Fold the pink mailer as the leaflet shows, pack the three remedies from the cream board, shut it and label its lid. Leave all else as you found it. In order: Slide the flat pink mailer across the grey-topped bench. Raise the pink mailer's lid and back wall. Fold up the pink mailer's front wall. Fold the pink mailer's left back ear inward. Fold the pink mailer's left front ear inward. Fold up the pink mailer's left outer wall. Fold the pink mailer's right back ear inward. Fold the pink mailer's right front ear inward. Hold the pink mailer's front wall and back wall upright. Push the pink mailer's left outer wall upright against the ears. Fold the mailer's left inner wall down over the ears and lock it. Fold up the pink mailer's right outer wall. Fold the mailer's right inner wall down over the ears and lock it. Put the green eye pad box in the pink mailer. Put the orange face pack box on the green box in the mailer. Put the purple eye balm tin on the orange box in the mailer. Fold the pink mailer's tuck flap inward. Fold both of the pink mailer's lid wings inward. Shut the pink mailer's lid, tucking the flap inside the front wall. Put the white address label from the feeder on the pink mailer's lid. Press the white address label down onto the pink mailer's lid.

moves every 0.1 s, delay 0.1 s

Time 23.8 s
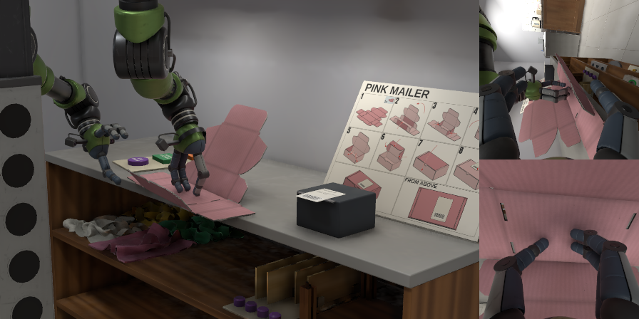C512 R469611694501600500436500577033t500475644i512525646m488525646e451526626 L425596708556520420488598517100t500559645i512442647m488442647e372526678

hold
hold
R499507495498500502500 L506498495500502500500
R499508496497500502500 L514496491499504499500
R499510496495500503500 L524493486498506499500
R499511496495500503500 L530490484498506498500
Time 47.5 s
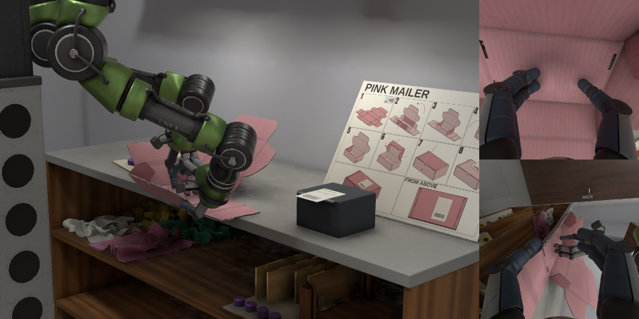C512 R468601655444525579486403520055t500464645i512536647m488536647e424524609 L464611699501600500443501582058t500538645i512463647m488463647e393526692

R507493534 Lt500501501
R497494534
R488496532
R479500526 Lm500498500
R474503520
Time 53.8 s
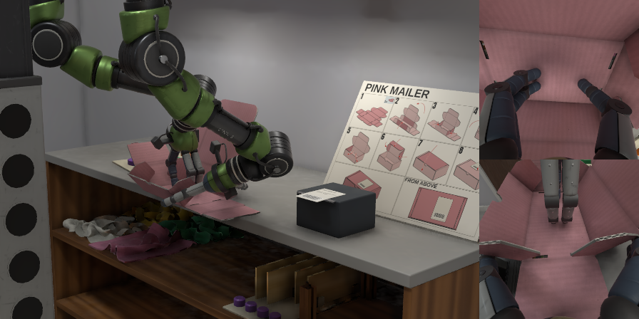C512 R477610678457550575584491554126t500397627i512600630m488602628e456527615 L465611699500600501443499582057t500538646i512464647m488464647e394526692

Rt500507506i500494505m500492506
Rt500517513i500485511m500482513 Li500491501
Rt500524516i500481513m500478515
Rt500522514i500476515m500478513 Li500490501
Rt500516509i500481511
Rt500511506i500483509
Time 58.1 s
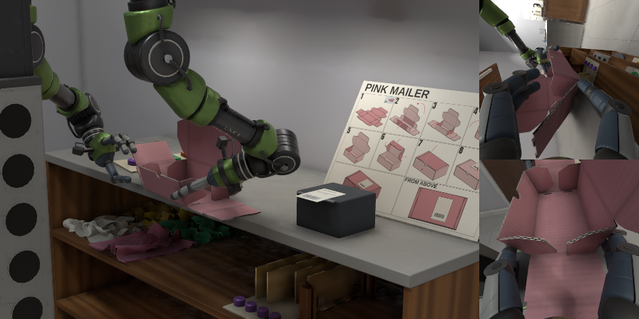C512 R479608676452551571584501555126t500425645i512575646m488574647e459527615 L430601714563518425489598514059t500538646i512463647m488463646e374527685

hold
hold
Ri500498502 L507488502500499500500t500507500i500493500m500493500
L514479506500498500500t500515500i500485500m500485500
L521478511500497500500t500522500i500477500m500477500
R500500499i500496501 L523485516500497500500t500518500
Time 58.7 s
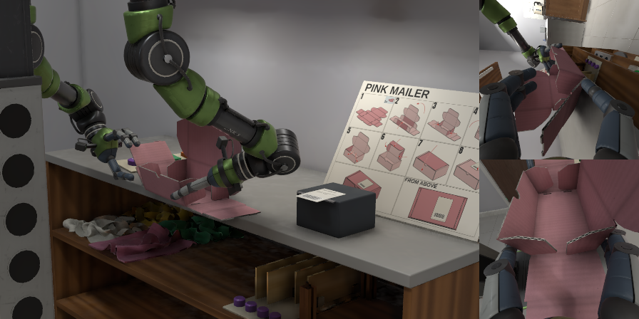C512 R479608676453551571584501555126t500425645i512575647m488574647e459527615 L432597716564518425489598514076t500548646i512454647m488454647e374527684

L525492519500497500500
Ri500496501 L525495520500497500500
L524493515500497500500
Ri500497501 L522489509499497499500
R499499499 L517487501495498494500
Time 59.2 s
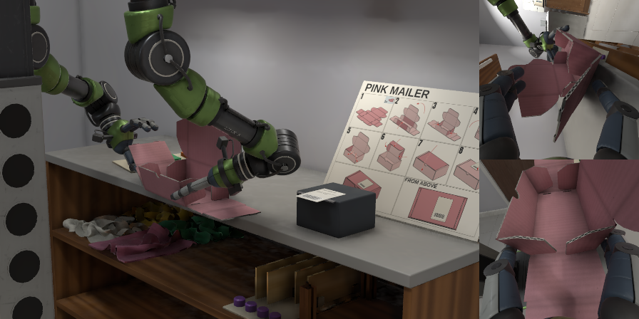C512 R479608676452551571584501555126t500424645i512574647m488574647e459527615 L442594723567518428488598513105t500562646i512439647m488439647e375527690

L511488495490499490500
Rt500502501i500498501 L507492491486499486500
L504496491484500485500
L503500493486500486500
L501501495489500489500
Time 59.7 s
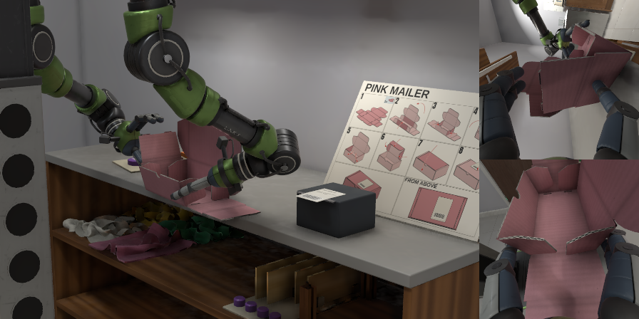C512 R479608676453551571584501555126t500425645i512574647m488574647e458527615 L447590721569497428502600498106t500562646i512439647m488439647e377528694

Ri500497501
Lt500500499
hold
L500499498t500499500
hold
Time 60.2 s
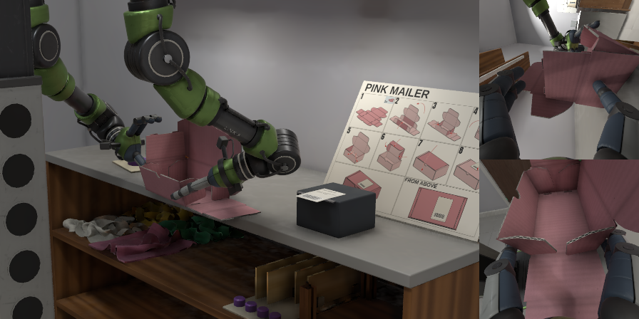C512 R479608676452551571584501555126t500425645i512574647m488574647e458527615 L447590720569486429510599490106t500563645i512439647m488439647e379527699

hold
L500502499498500498500t500489500i500508500m500509500
L500504499497500497500t500487500i500512500m500512500
L500505500497500497500t500487500i500512500m500512500
L500505499497500497500t500487500i500512500m500512500
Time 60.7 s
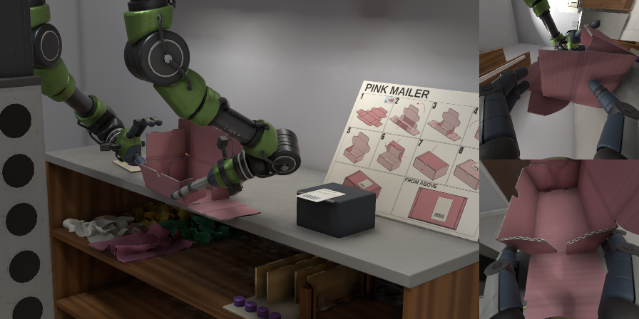C512 R479608676452551571584501555126t500425645i512574646m488574647e459527615 L447591720568484429511599489089t500554645i512447647m488448647e380527700

L500505499t500487501i500512500m500512500
L500505498t500487501i500512500m500512500
L500504498t500487500i500512500m500512500
L500504498t500488500i500512500m500512500
R498500501 L500504498t500488500i500512500m500512500
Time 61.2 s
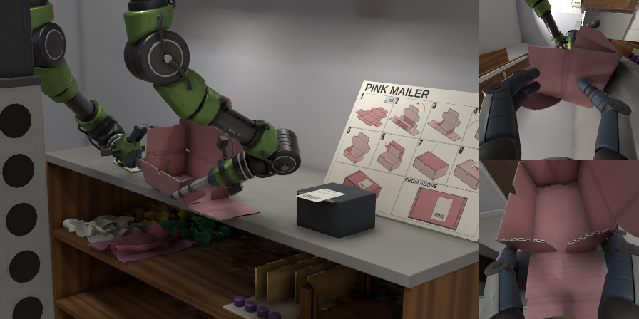C512 R479608676453551572584501555126t500425646i512574646m488574647e458527615 L447593720568481429513598487054t500535645i512464647m488464647e381527704

L500504498t500493500i500508500m500507500
R498500501 L500504498t500494499i500505499m500505499
R498500501 L501504498t500486495i500511497m500511497
R498500501 L501504498501500501500t500478492i500517495m500517495
R498500501 L501504498t500479492i500517495m500517495
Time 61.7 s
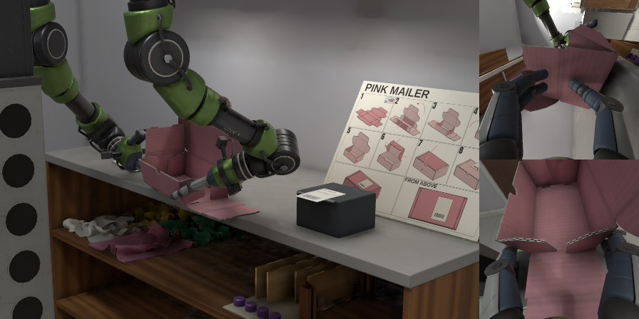C512 R478608677452551571584501555126t500425646i512574646m488574647e458527615 L447595720568481429513598487025t500520643i512478645m488478645e382527706

R499500501 L500504499t500488496i500511497m500512497
R499500501 L500504498501500501500t500516507i500489505m500490504
R499500501 L500504498502500502500i500483506m500487505
L501504498503500502500i500481506
L501504497503500503500t500512503i500494501
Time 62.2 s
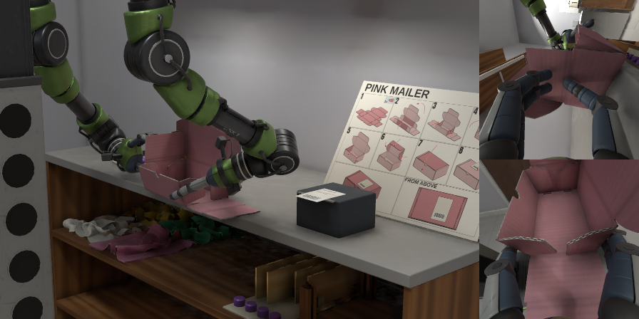C512 R478608677452551571583501555126t500425645i512574646m488574647e459527615 L448596720568484429511599488019t500515643i512478647m488480646e382527706

Ri500496502 L501505497503500503500t500513503i500501499
L501504496503500503500t500513503
L501504496503500503500t500512503
L502504495503500503500t500512503
Ri500495502 L502504495503500503500t500512503i500501500
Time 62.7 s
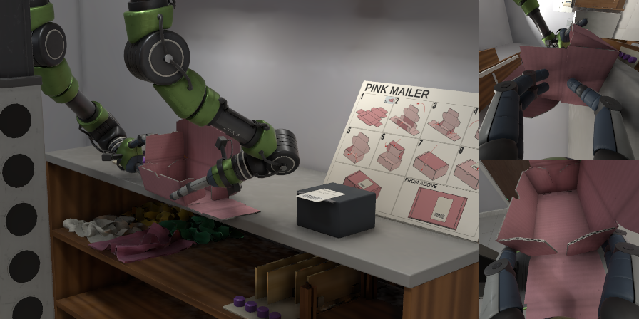C512 R478608677452551571584501555126t500424645i512575646m488574647e459527615 L448598720569490428507599493028t500522644i512476646m488477646e382527704

L502503495
Rt500503501i500494502
hold
hold
Rt500502501i500497501m500496500 L501500496t500510503
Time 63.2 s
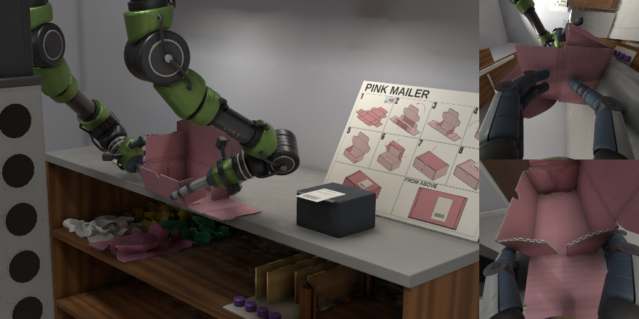C512 R478608677452551572584501555126t500424645i512575646m488574647e459527615 L448599720569493428505600496029t500524645i512477646m488477646e381527703

R499500502t500501501i500499501m500495500 L501499497
R500500503t500502501i500498501m500500501 L501499498
R501499503t500513504i500491503m500495502 L500498498t500506501
R502499503t500510503i500494502m500498501 Lt500504501
Rt500508503m500497501
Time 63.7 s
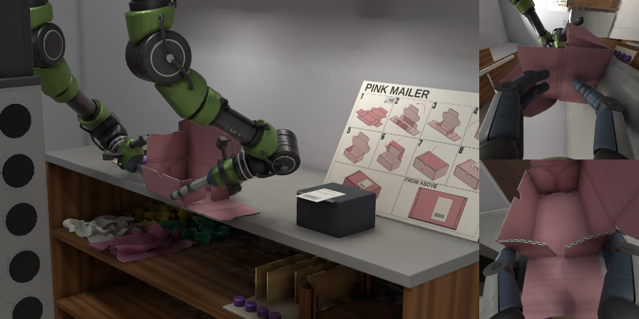C512 R478608677452551571583501555126t500426646i512573647m488570648e459527616 L448598720569494428505600496035t500529647i512477646m488477646e381527703

R501500503i500496502 Lt500501500
R500500502
Ri500497501 Lt500499500
Lt500498500
hold
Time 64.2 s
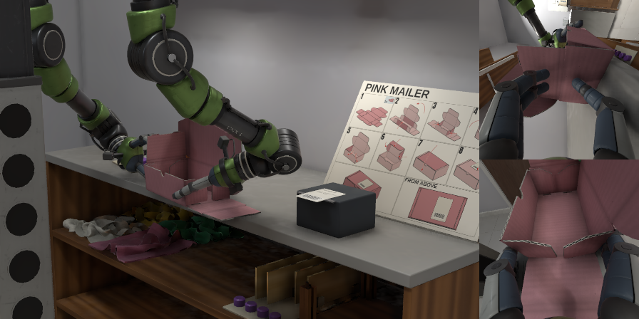C512 R479608678452551571583501556126t500427646i512572647m488569648e460527616 L448598720569494428505600496034t500529647i512477646m488477646e381527703

Lt500497499
hold
Rt500500498i500502499m500501498 Lt500498499
Rt500495495
Rt500494495i500503498 Lt500499500
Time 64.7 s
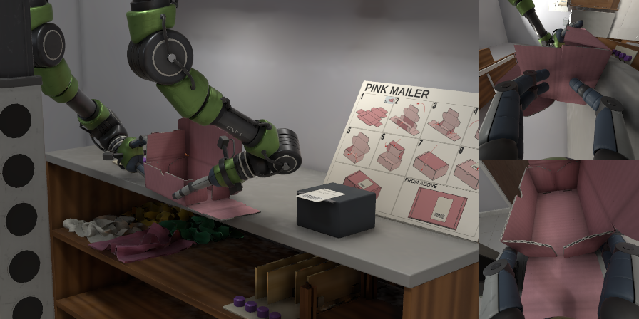C512 R479608678452551571583501556126t500427645i512573647m488568648e460527616 L449598720569493428505600496030t500525645i512477646m488477646e381527703

Rt500498496m500500499
Rt500507501i500499500
Rt500515505i500496501
hold
Rt500505504i500496502
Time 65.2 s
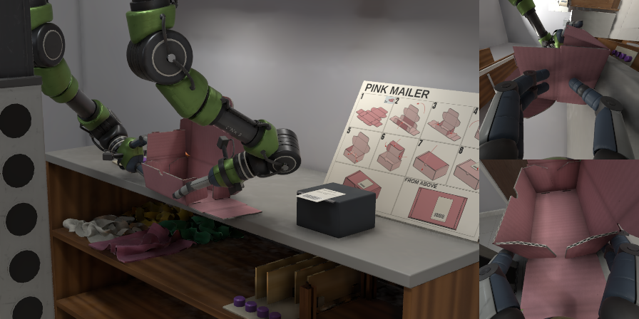C512 R479608678452551571583501555126t500428643i512574645m488569646e460527616 L449598719569493428505600495030t500524645i512477646m488477646e381527702

Rt500506505i500496503m500499501
Rt500506505i500494504
Rt500506505 Lt500500501
Rt500505503i500492503
Rt500504501
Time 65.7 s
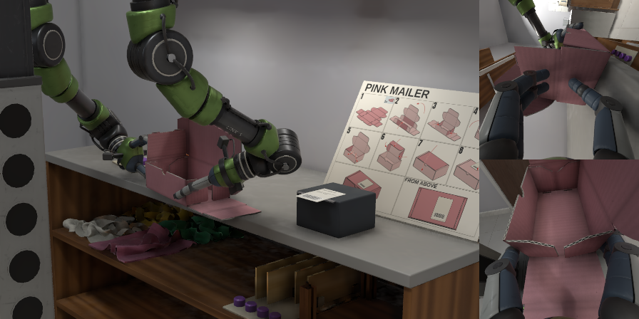C512 R479608678452551571583501556123t500430648i512572647m488569647e460527616 L448598720569493428505600496029t500523645i512477646m488477646e381527703

hold
hold
Rt500499498i500503500m500499500 Lt500502500
Rt500496496i500501501
Rt500494495
Rt500496496i500500501
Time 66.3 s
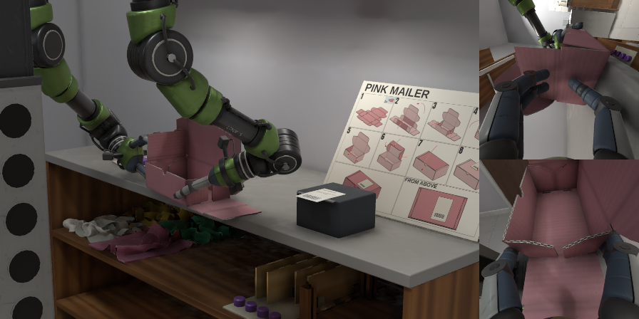C512 R479608678452551571583501555125t500429645i512574647m488568647e460527616 L448599720569493428505600495029t500524645i512477646m488477646e381527703

Rt500500498
Rt500505503i500499501
hold
hold
Rt500507504
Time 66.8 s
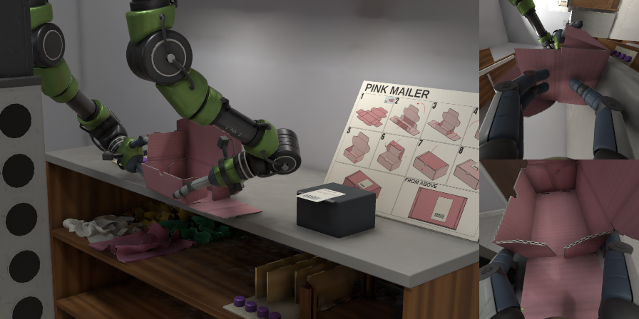C512 R479608678453551572584501555126t500426643i512579646m488568647e460527616 L448598719569493428505600495030t500524645i512477646m488477646e381527703

Rt500510505m500498499
Rt500509505
Rt500511505
Ri500497501m500497500 Lt500501501
Rt500509502i500498501m500497501
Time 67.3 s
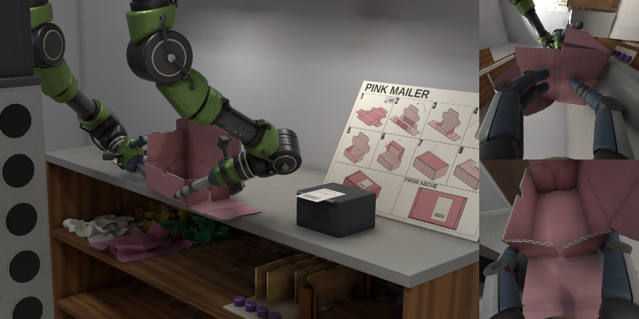C512 R479608678452551571583501555126t500431647i512578646m488568646e460527616 L448598720569493428505600496030t500524645i512477646m488477646e381527703

hold
Rt500496497m500500501
Rt500490495i500506496m500499502
Rt500485493i500506496m500497503
Rt500486494i500506496m500497502
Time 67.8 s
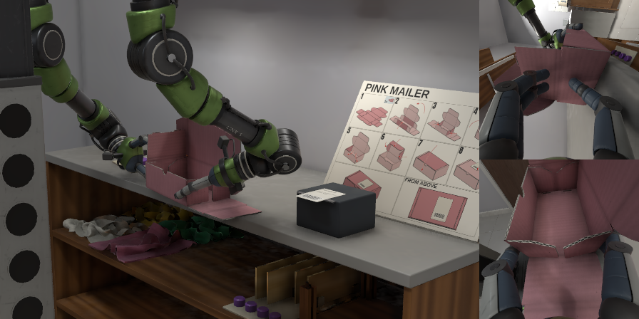C512 R479608678452551571583501555126t500430645i512579646m488568646e460527616 L448598720569493428505600496030t500524646i512477646m488477646e381527703

Rt500493497i500506495m500496501
Rt500503503i500506495m500496500
Rt500512507i500500499m500498499
Lt500500499
Rt500514505i500491505m500501499
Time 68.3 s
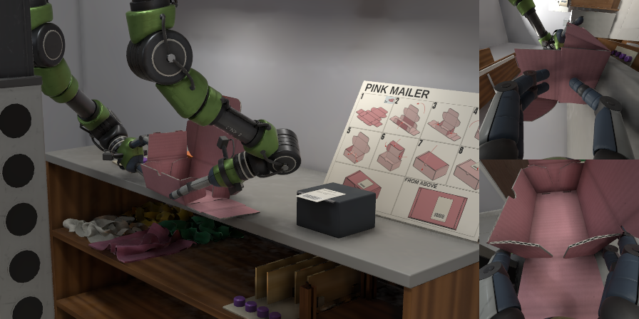C512 R479608678452551571583501555126t500419642i512588639m488567647e460527616 L449598719569493428505600495030t500525646i512477646m488477646e381527702

Rt500514504i500492505
Rm500498502
Rt500511502i500491505m500496503
Rt500507501i500488505m500494503
Rt500503500i500487505m500491503
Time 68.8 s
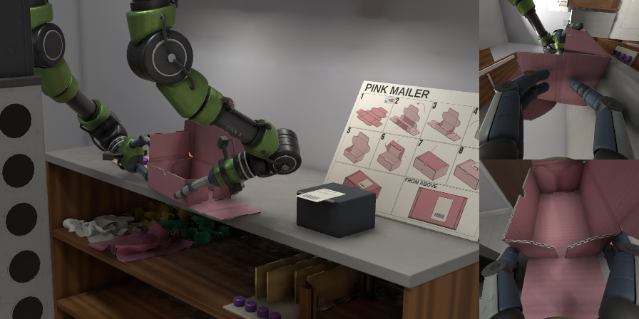C512 R479608678452551571583501555126t500432647i512581644m488570646e460527616 L449598719569493428505600495030t500524645i512477646m488477646e381527703

hold
Lt500500501
Rt500495500i500506498m500500499
Rt500498500i500503499 Lt500500501
R499500500t500501500i500501500m500501500
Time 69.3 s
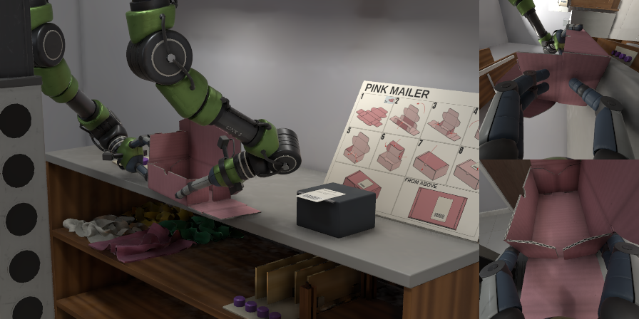C512 R479608678453551572584501555121t500432646i512572647m488567648e460527616 L448599719569493428505600495030t500524645i512477646m488477646e381527703

Ri500497501
R501500501i500497501m500500501
hold
hold
Rt500503501
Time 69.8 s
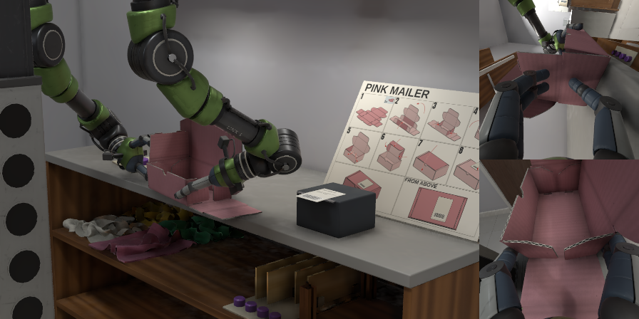C512 R479608678452551571583501555125t500430645i512574646m488569647e460527616 L448598719569493428505600495030t500524646i512477646m488477646e381527703

Ri500497501
hold
Rt500504502
L500500499500500501500
Rt500505502i500497501 L501501498503501503500
Ri500497502 L503501496505501505500
Rt500505502 L504502495507502507500
Rt500506502i500496502 L505501494509502508500t500501499
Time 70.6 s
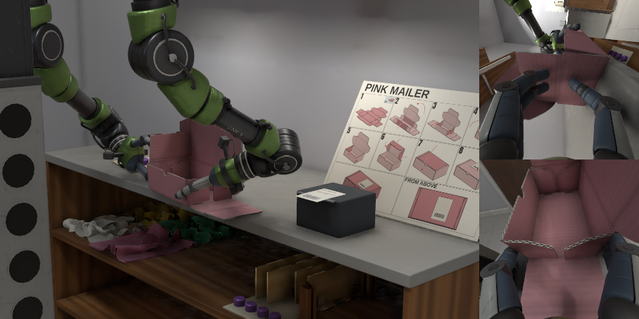C512 R479608678452551571583501555124t500431646i512574647m488569647e460527617 L449599719569498427502600499029t500523646i512477646m488477646e380527701

Rm500499501 L505500493512502512500t500502500
Ri500494502m500498501 L505499492517503515500
L506498491520505518500t500504501
Ri500494502 L507498491523508519500
Rt500506501 L507498490525509520500
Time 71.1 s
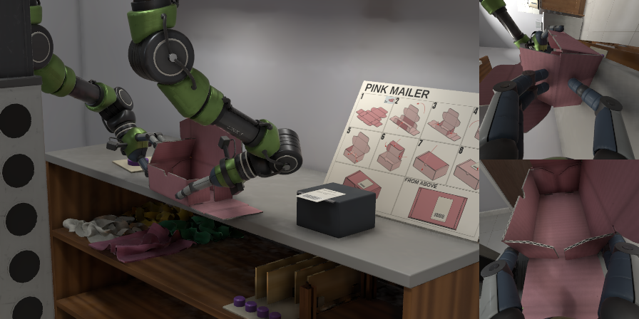C512 R480608678452551571583501555123t500431646i512574647m488569648e461527617 L451599717563525426483597519029t500523645i512476646m488477646e376527693

Ri500494502m500497500 L507499489527510520500t500503501i500502501
L507500489528509520500t500500501i500501501m500501500
L506501490528508519500t500495499i500503499m500504499
Rt500505502i500495502 L505502491528505519500m500505499
Rm500498501 L505503491528503518500t500495498
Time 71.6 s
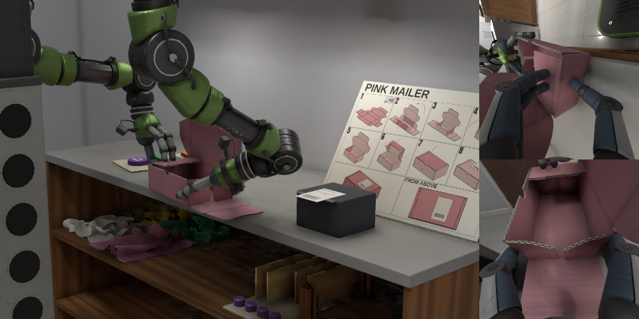C512 R480608678452551571583501555121t500433646i512572647m488568647e461527617 L453600714541566437464575555029t500524645i512478646m488478646e371527689

L505505492528501518500
L505507493528500517500m500501500
Rm500497501 L506510494526500516500t500497500
L506513494525500515500
L506516495522500514500m500502500
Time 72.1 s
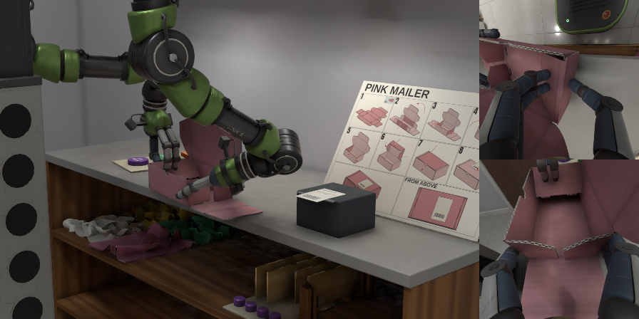C512 R480608678452551571583501555121t500433646i512572647m488569647e461527617 L454603713521592467450539578026t500523644i512479645m488480646e370527691

L506516496519500512500
L505515497515500509500t500496499
Rm500497501 L504512498511500506500t500495499
L503508499506500504500t500495499
Ri500496502
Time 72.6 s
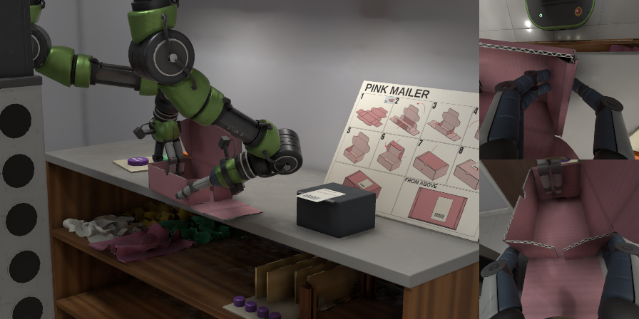C512 R480608678452551571583501555121t500432646i512572647m488568648e461527617 L455608713507599490446512584027t500524645i512479645m488480646e378528694

L501502499
Lt500496499m500501500
Rt500505501
Lt500495499
L500502499500500500500t500489497i500506499m500506499
L500504500501500500500t500487496i500507498m500508498
Ri500494502 L500505501502500501500t500486496i500508498m500509498
